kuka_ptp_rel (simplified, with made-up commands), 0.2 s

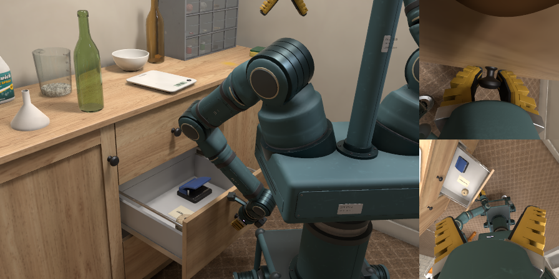R joints -33 38 -4 79 -15 74 35, 554 42 749, 0 0 -100, 0 -100 0, 87. L joints 41 110 10 92 2 -72 -6, 404 159 75, 60 23 -77, 67 -67 33, 27. Torso joints 56. Camera -774 430 957, 89 -11 -43, -11 -99 4

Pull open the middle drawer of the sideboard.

R: PTP_REL {A1 -0.05, A2 0.02, A3 0.00, A4 -0.02, A5 -0.01, A6 0.02, A7 0.05}
L: GRIP(55.7)
